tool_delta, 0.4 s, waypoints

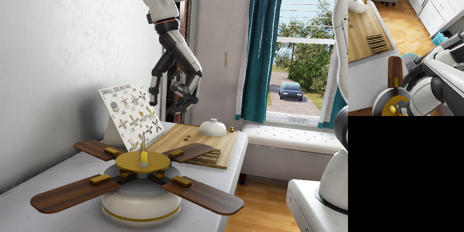R -17 162 839, -36 93 -10, 91 37 19, 38, tips 21 37 177, 34 96 178, 9 96 178, -14 57 94, -30 55 85. Base. Camera 432, 1 23 97, 100 -5 0

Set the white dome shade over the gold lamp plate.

R632575464506497471501t500500500i500500500m500500500r500500500l500500500 B500500500
